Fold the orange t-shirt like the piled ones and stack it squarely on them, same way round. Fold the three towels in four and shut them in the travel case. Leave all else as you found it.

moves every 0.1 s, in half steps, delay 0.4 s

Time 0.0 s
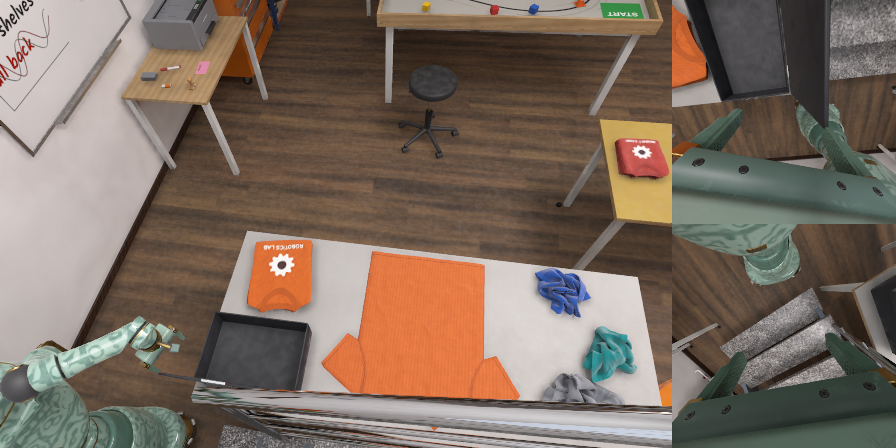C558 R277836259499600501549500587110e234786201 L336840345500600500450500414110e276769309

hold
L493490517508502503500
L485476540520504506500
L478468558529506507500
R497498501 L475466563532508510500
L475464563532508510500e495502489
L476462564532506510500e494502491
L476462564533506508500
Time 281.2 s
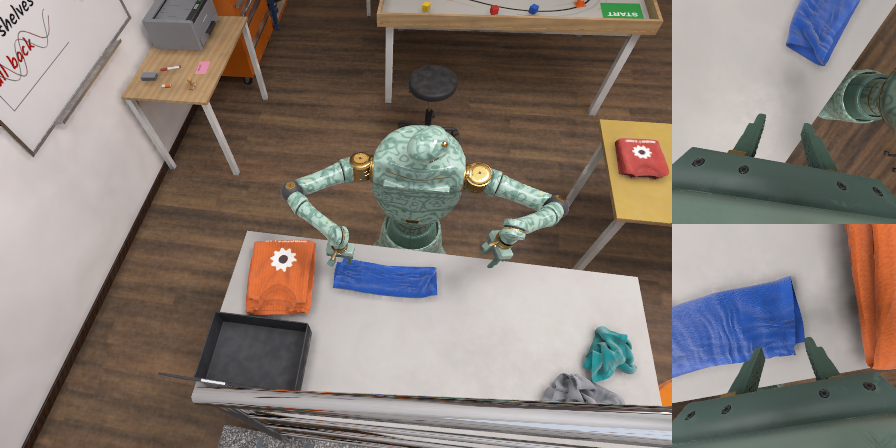C558 R472918463501600500402501518056e424858518 L615887444475597496483500599050e684862486

R472500505 B500514500
R475498505 B500513500
R475498505 B500512501
R479500505 B500510500
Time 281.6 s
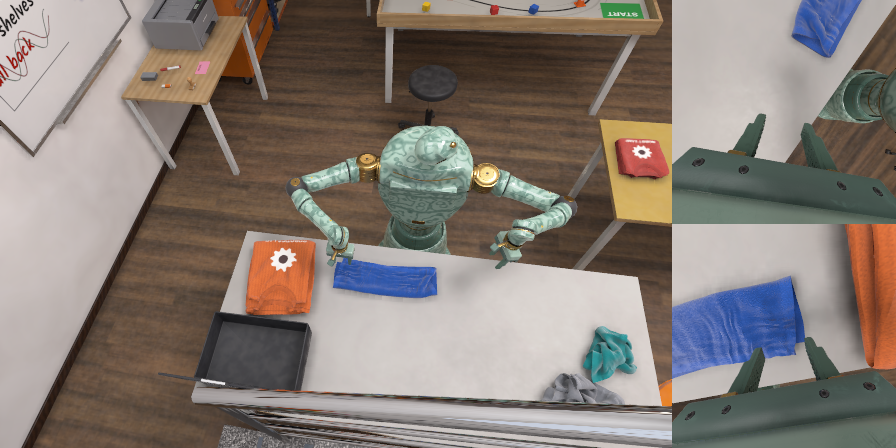C558 R472918463501600500402501518056e428858522 L622887443474597496483500599050e690862485

R482500505 B500509500
R485500504 B500507500
R488498504 B501506500
R492498502 B501504500
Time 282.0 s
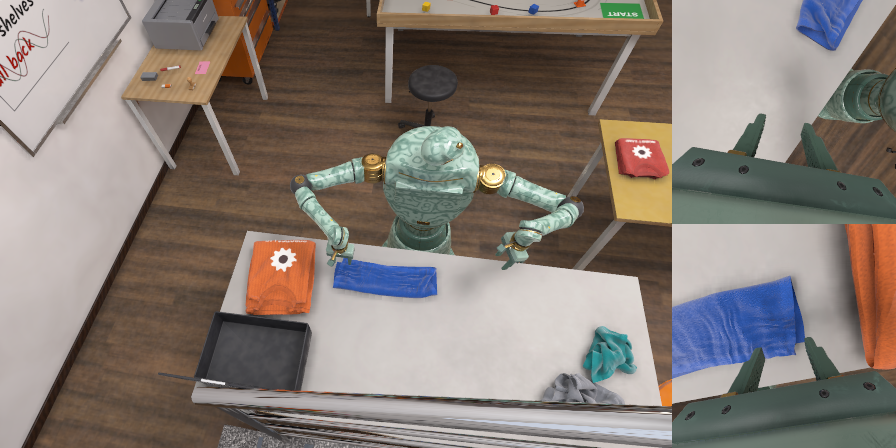C558 R472918463501600500402501518056e433858525 L628887442475597496483500599050e696862484

R494500501 B500503500
hold
hold
hold
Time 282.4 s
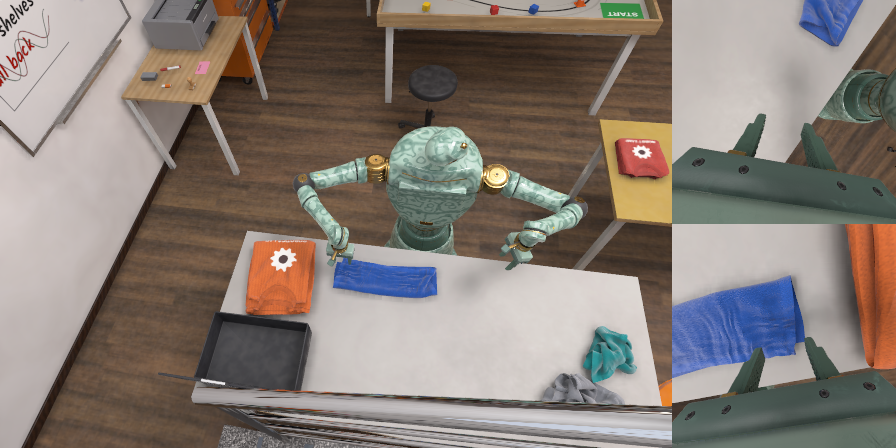C558 R472918463501600500402501518056e435858526 L631887441475597496483500599050e699862483

hold
R495528497499500497506
R488556492500500493500
R485572490498500492500
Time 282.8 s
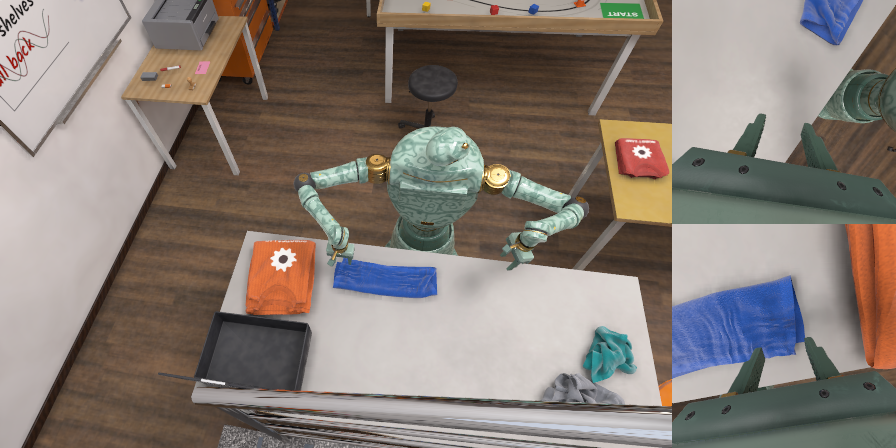C558 R472918463501600500402501518056e436858527 L632887441475597496483500599050e700862483

R485568490498500492500
R492558494
R498548499
R500532500498500499500
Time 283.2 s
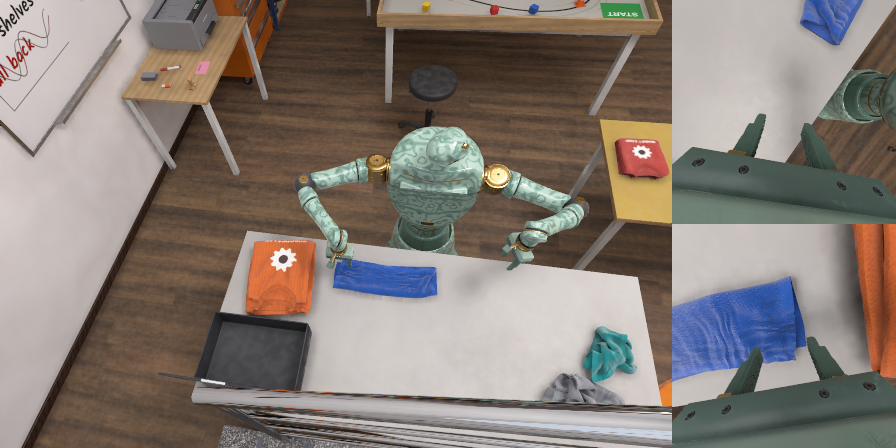C558 R471924462503600500402503518062e436860527 L632887441475597496483500599050e700862483

R500518500
R499510502
R502510501
hold
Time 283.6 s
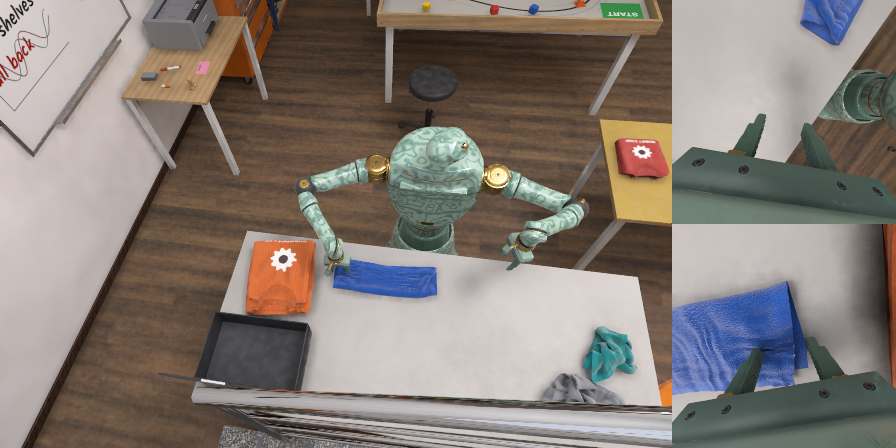C558 R469936461507600499402507518062e436864526 L631887441475597496483500599050e700862483

hold
hold
R502506501500500500493
R504506501500500500490
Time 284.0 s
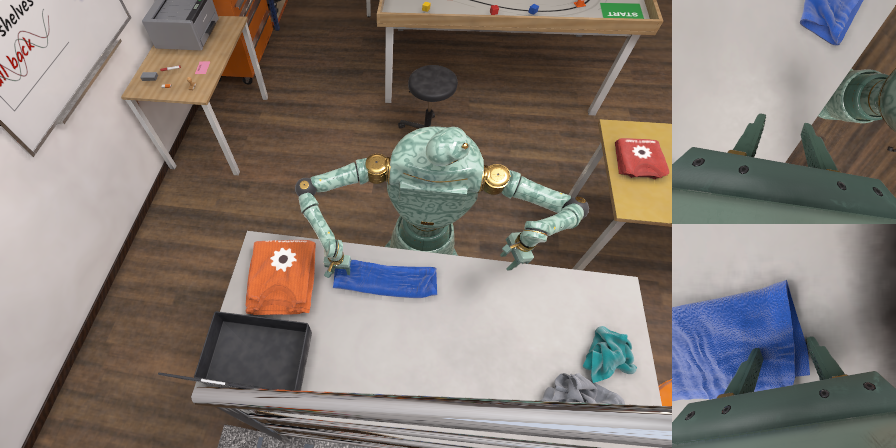C558 R469939461507600499402507518062e436865526 L632887441475597496483500599050e700862483

R507506500500500500490
R507506500500500500490
R507506500
R507506500500500500492
R507506500
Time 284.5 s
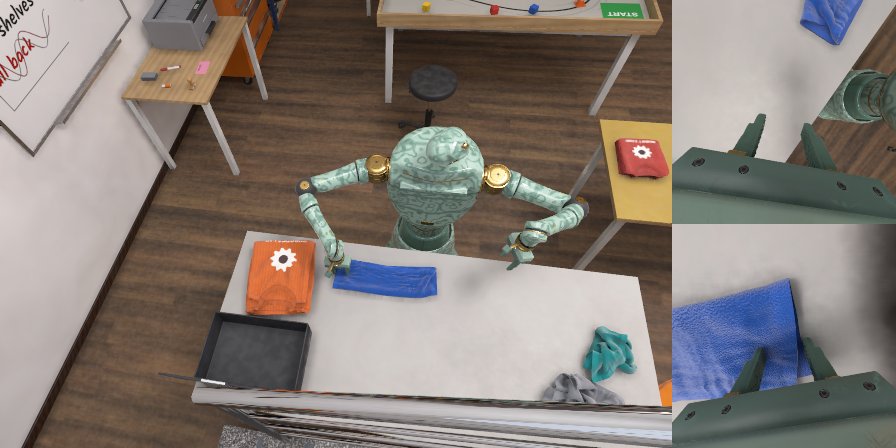C558 R469939461507600498402507518052e437865525 L632887441475597496483500599050e700862483

R506506502500498500493
R507506500
R507506500502500501494
R507506500
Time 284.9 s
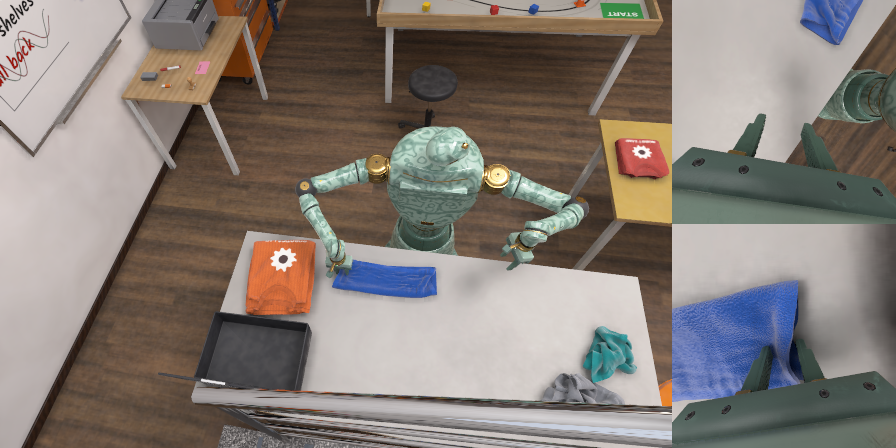C558 R471939460507600498402507518034e437865525 L632887441475597496483500599050e700862483

R506506502502500501493
R509506501
R507508500500500500494
R507508500
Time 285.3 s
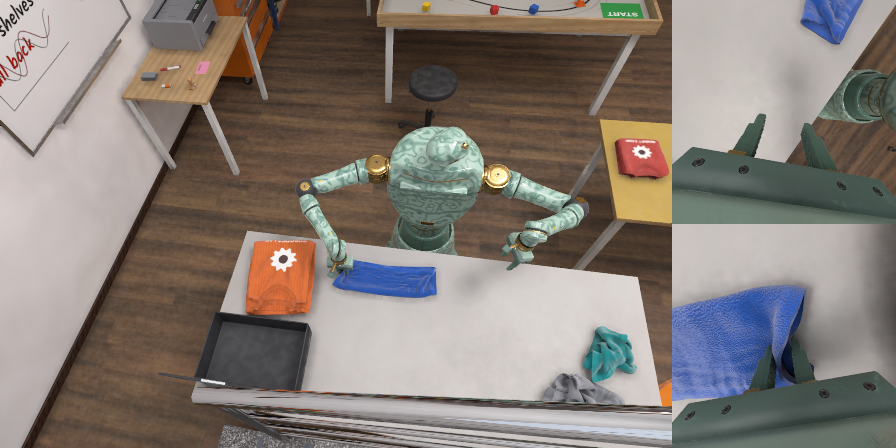C558 R472939460507600498402507518021e437866524 L632887441475597496483500599050e700862483

R506508502
R509508501
R509508501
hold
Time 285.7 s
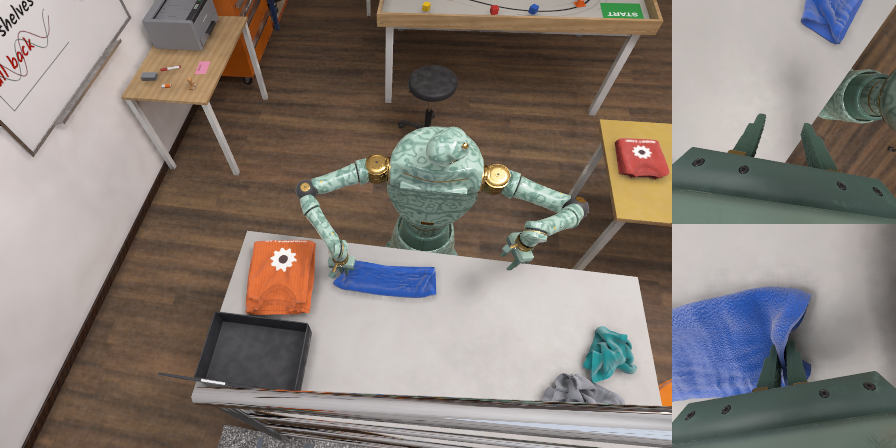C558 R473939460507600498402507518009e437866523 L632887441475597496483500599050e700862483

hold
hold
hold
hold
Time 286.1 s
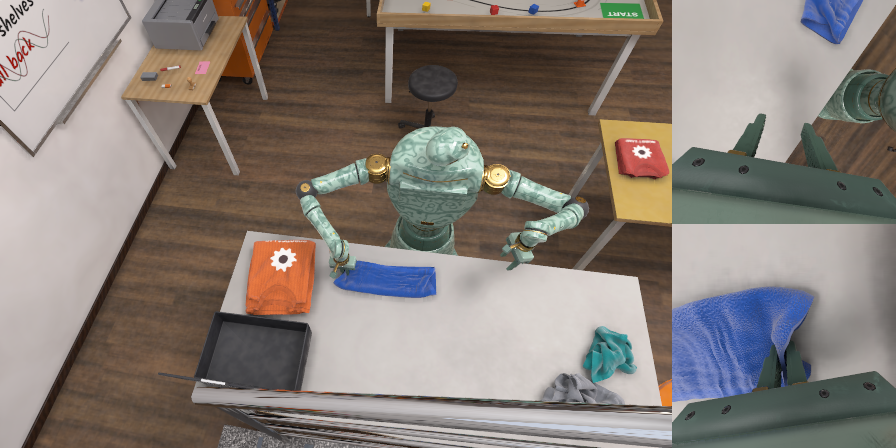C558 R475939460507600498402507518009e437866523 L632887441475597496483500599050e700862483

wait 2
R509484501501500503500
R517460500499500504500
R521442497497500505500
R521438497497500505500
R528444495497500505500e503476485
R536450493497500505500e506476477
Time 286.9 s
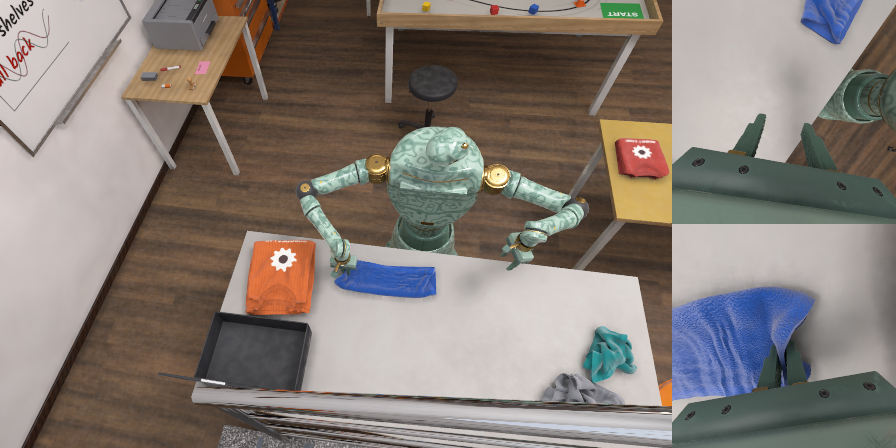C558 R476937460506600498402506518009e437866522 L631887441475597496483500599050e700862483

R541452494498500503500
R539452495498500503500
R539452495498500503500
R541454494498500503500
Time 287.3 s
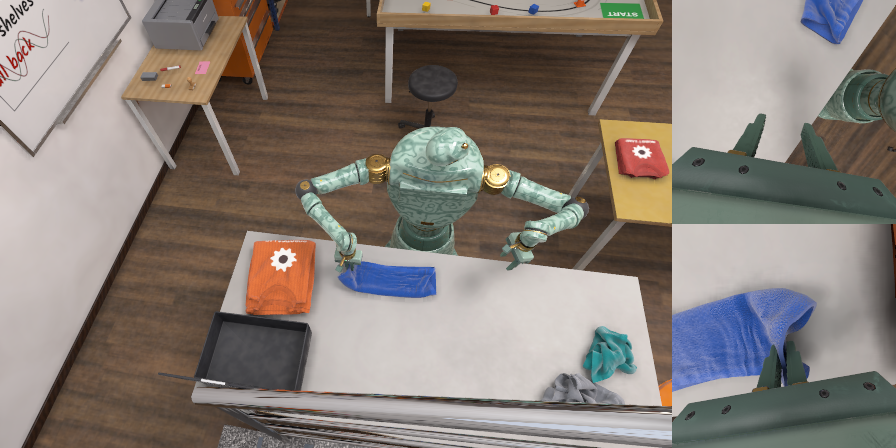C558 R481925459502600495402503518009e438861520 L631887441475597496483500599050e700862483

R549464492498500506500
R556474492497502508500
R560478490499502509500
R562478491499500509500
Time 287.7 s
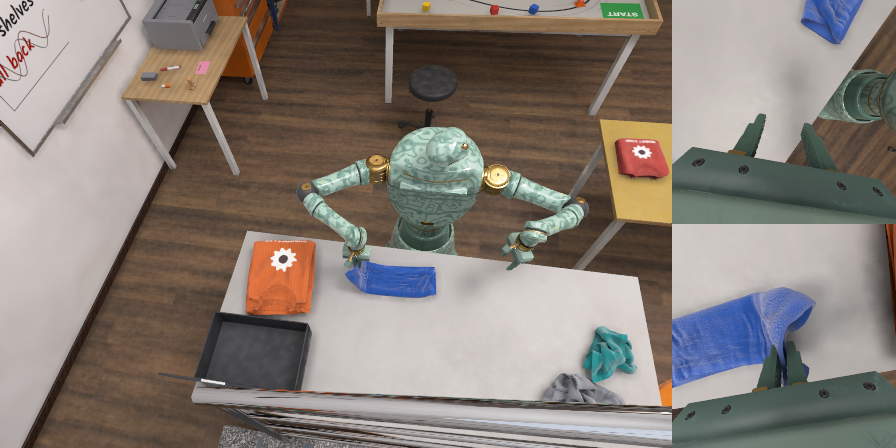C558 R489915457499600493402500518009e440857514 L631887441475597496483500599050e700862483

R562478491499500509500
R562478491498500511500
R562480491498502511500
R560484492499502509500
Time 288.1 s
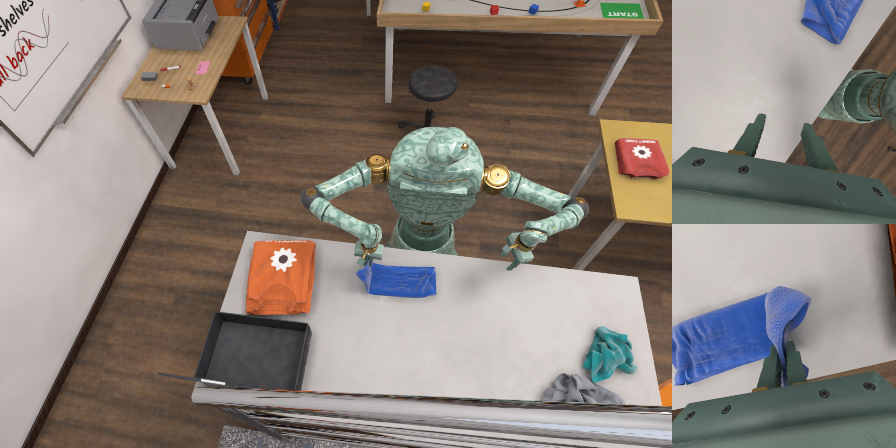C558 R501909455493599492402495519009e445854504 L631887441475597496483500599050e700862483

R558496493499500509500
R553512492498500511500
R552522491498502511500
R552524491498502511500
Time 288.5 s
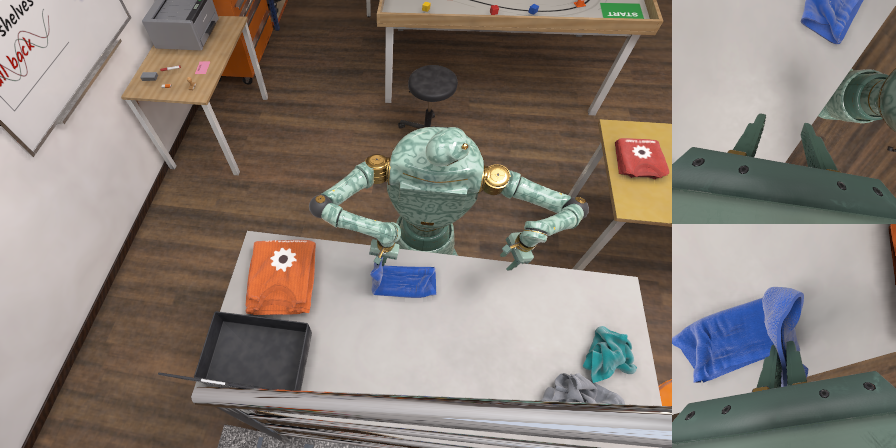C558 R514905453485599491403487520009e455849491 L632887441475597496483500599050e700862483

R551524493499502512500
R552522494499502512500
R552522494499502512500
R551522493498500511500
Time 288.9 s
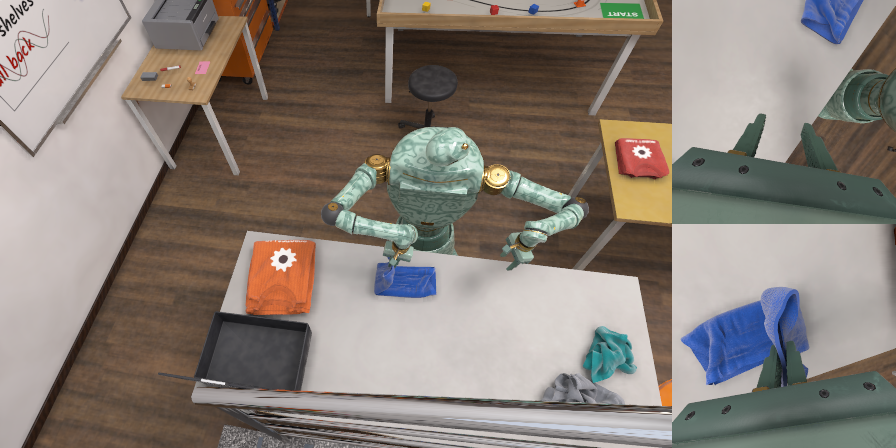C558 R526908451478597490404480521009e467848480 L631887441475597496483500599050e700862483

R551524493498502511500
R548522494499502509500
R531512497498500506500
hold
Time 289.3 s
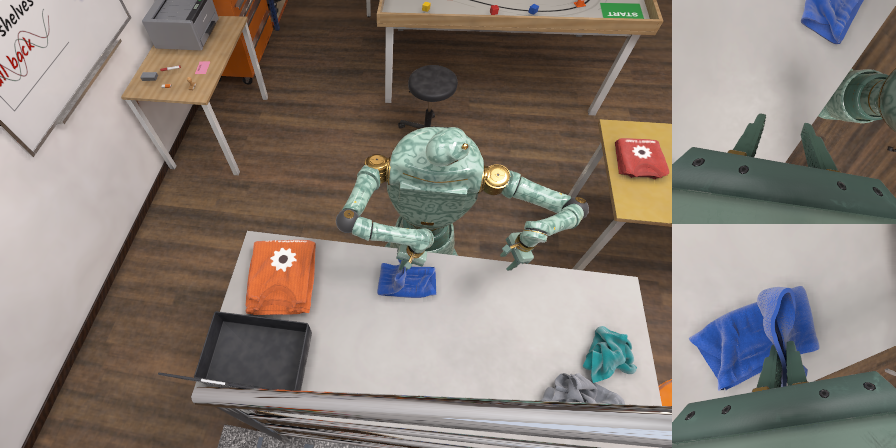C558 R536913449469595491407472522009e482849472 L632887441475597496483500599050e700862483

R500498500500500500500
hold
hold
hold
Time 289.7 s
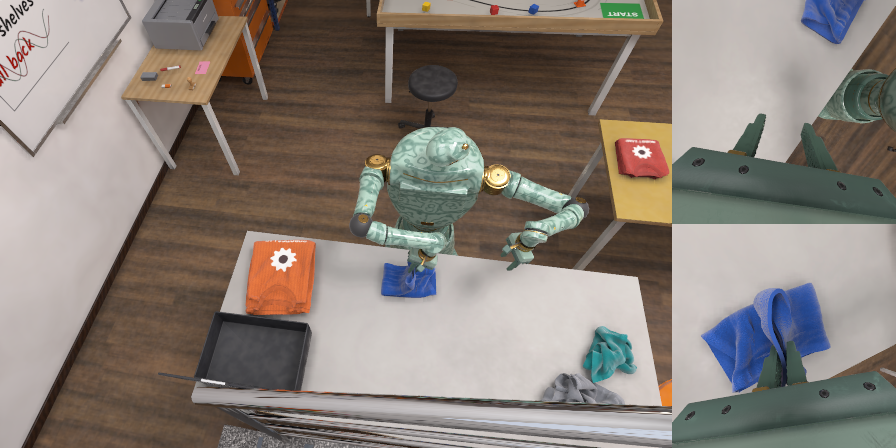C558 R545916448463593490409466523009e495850467 L632888441475597496483500599050e700862483

R512516501501500506500
R527532499501502510500
R534538499501502513500
R533536498502502511500
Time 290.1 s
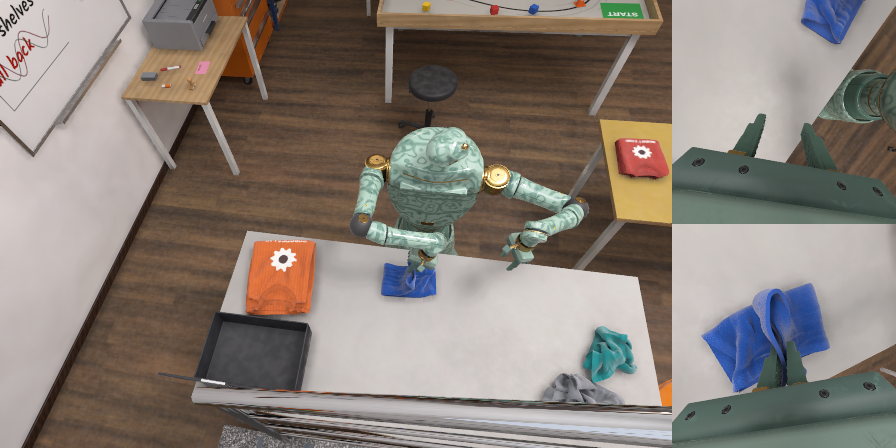C558 R544916448464593490409466523009e495850467 L632887441475597496483500599050e700862483

R524534500
R518532502
R515532503
R513532502
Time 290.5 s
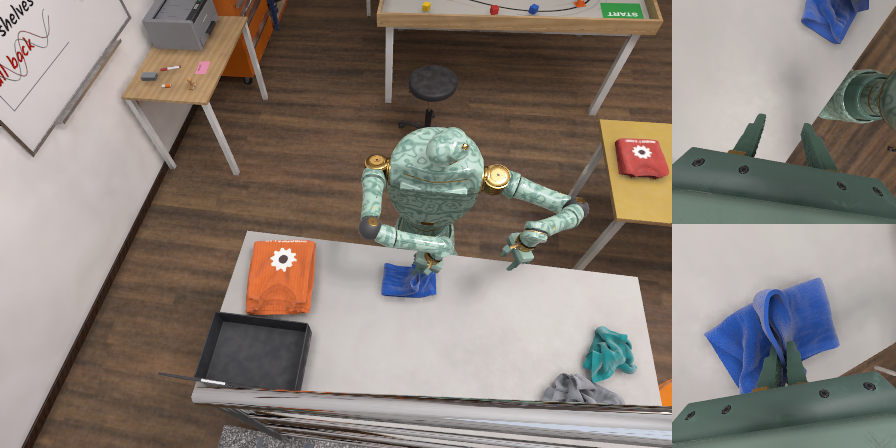C558 R550923448457590492411460523009e503853466 L632888441475597496483500599050e700862483

R512530501
R507526500500500500513
R503514502
R502504501
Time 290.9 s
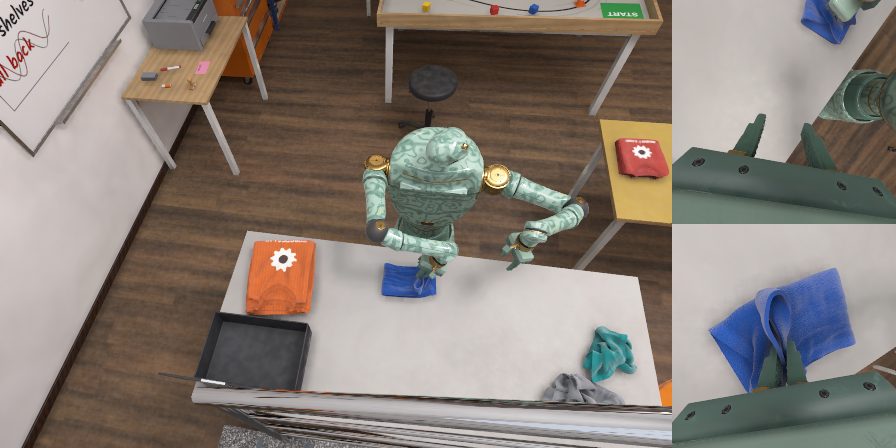C558 R554930448456589492412458523009e510858465 L631887441475597496483500599050e700862483

hold
hold
hold
R503498499500500500514
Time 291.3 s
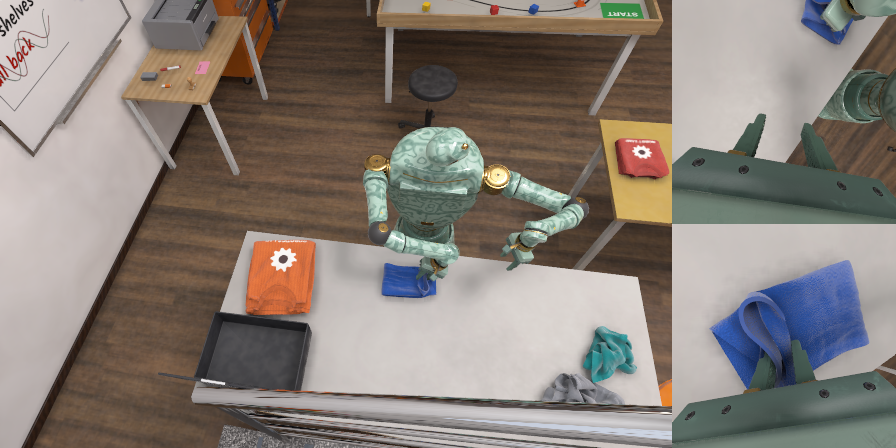C558 R555934448456589492412458524022e512862465 L632887441475597496483500599050e700862483

R507498500
R510496499
R513494499
R513494499498500499508
R518492498500500493500
R521488497502498487500
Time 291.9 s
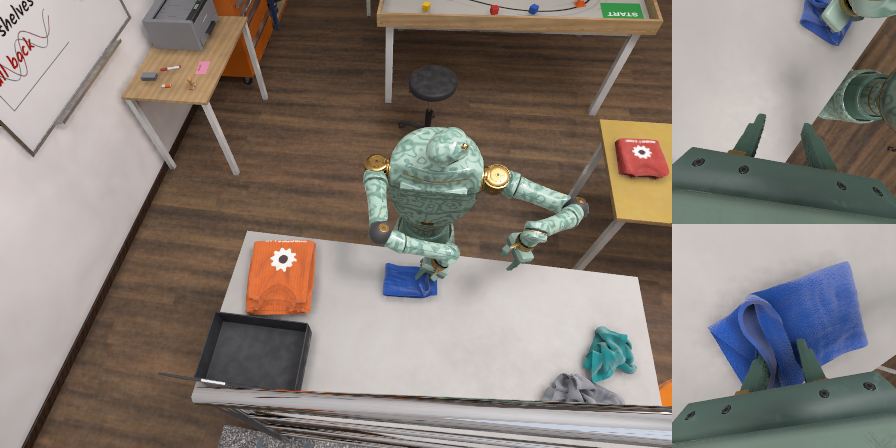C558 R556934447456589492412458524036e513862465 L632887441475597496483500599050e700862483

R521486497502496482500
R521484497502496482536
R513474499503498481500
R503464499507498478500
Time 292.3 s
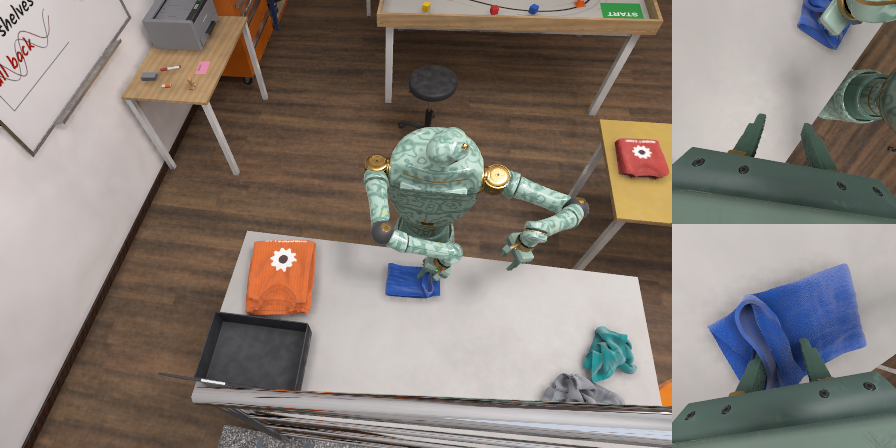C558 R559933447457590492411460524044e515861465 L632887441475597496483500599050e700862483

R494458501508500477500
R494458501508500477500
R494460501509498480500
R496462502509498480500
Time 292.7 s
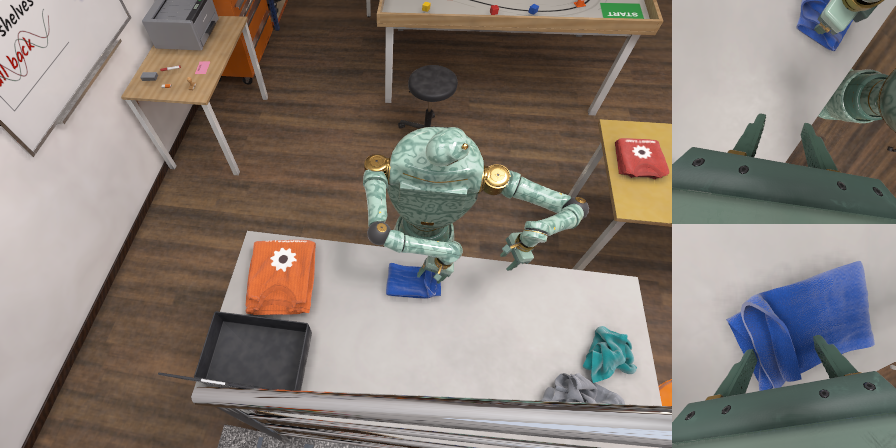C558 R563929446470595493406471521080e510861465 L632887441475597496483500599050e700862483

R497476501
R499490502
R499498502500500500500
hold
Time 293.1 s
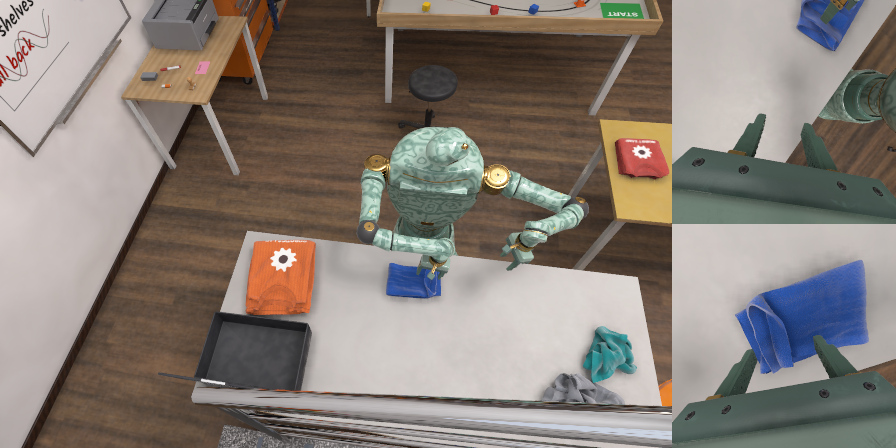C558 R562921446486599499403486519080e500860466 L632887441475597496483500599050e700862483

R494502501501500498503
R472504505498500496500
R446506509496500492500
R431506514495500489500
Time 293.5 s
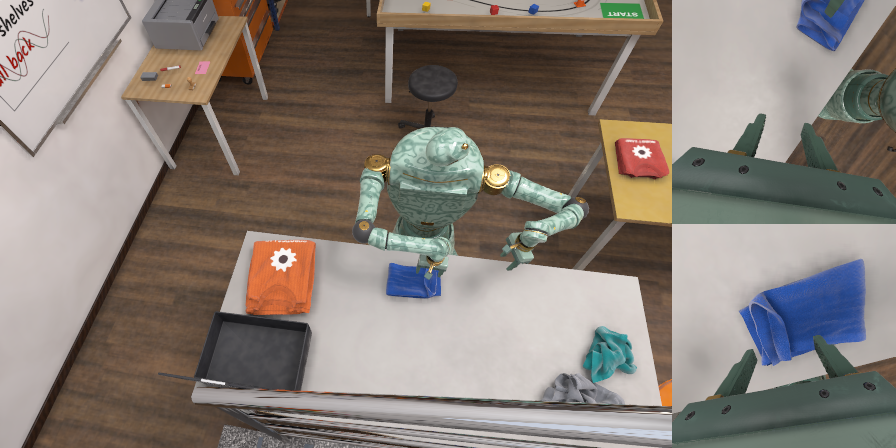C558 R562917446491600501402491518080e497860466 L632888441475597496483500599050e700862483

R429506512495500489500
R430508511495500489500
R432508512496500492500e422522544
R442516511496500492500e436524541
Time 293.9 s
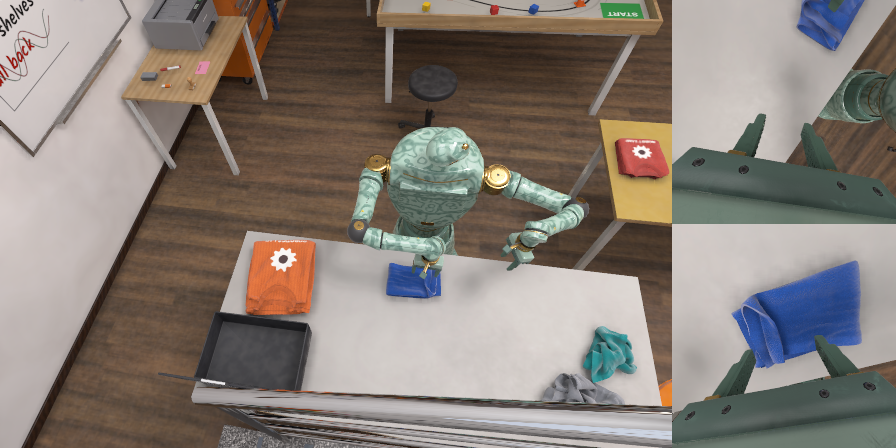C558 R556918447494600500402494518083e489861468 L632888441474597496483500599050e700862483

R454522508497500493500
R459528506497500493500
R461526508497498493500
R460526509497498493500
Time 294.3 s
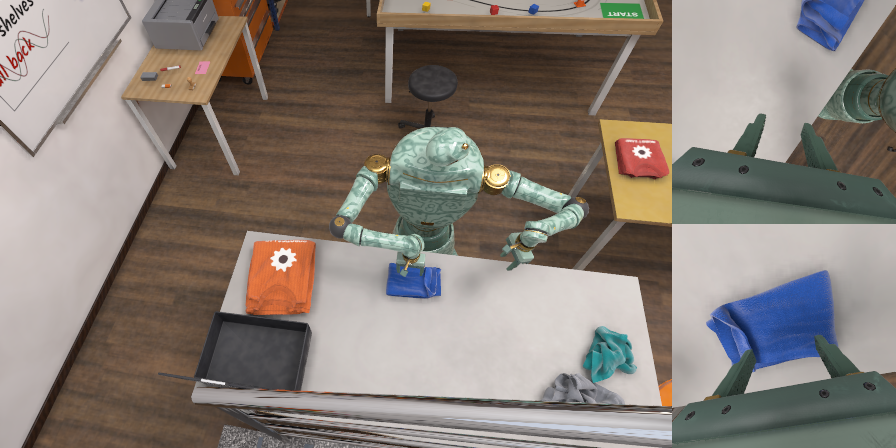C558 R541920450502600496402503518083e472865476 L632887441474597496483500599050e700862483

R462528506497500493500
R476532503
R494536501
R503538499
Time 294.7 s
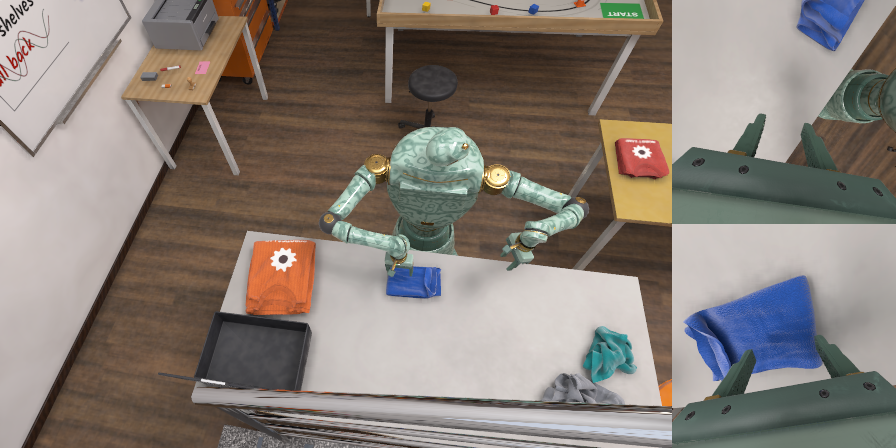C558 R532925451508599494402509518083e462869484 L632888441474597496483500599050e700862483

R504536501
R502526501
R502516501
R500510500
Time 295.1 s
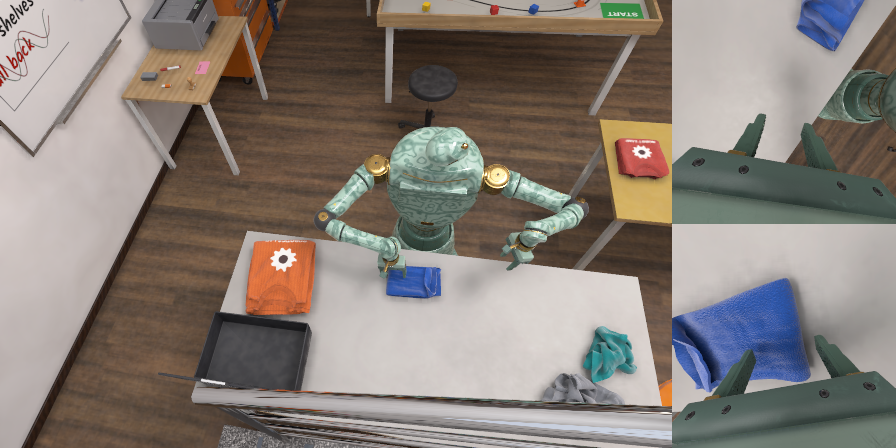C558 R527932452511599492402512517083e457874490 L631887441475597496483500599050e700862483

R502510501
R502510501
hold
hold
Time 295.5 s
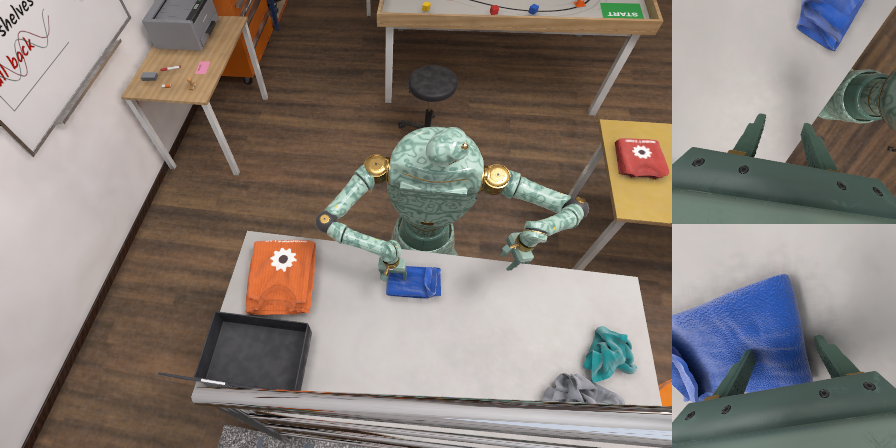C558 R528938452511599492402512518082e458877490 L631887441475597496483500599050e700862483

R504506501501500498491
R507506500501500498483
R510506499501500498500
R510506499500500500492
R510506499500500500500
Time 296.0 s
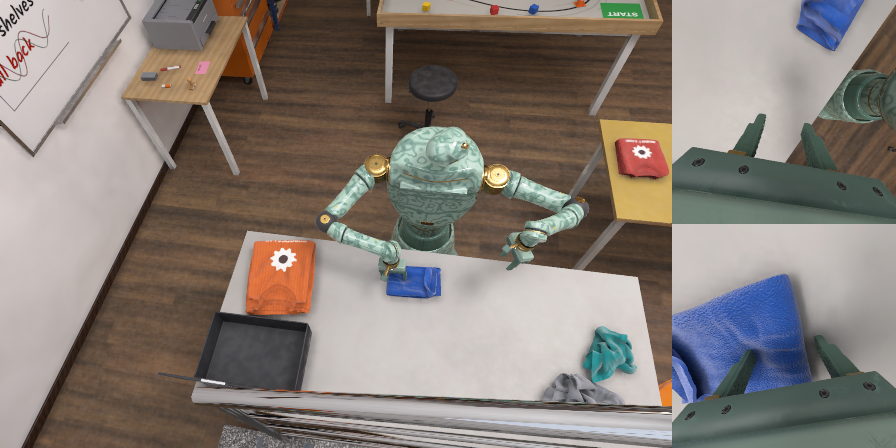C558 R528939452511599492402512518082e458877490 L631887441475597496483500599050e700862483

R510506499500500500492
R510506499
R510506499500500500492
R510506499
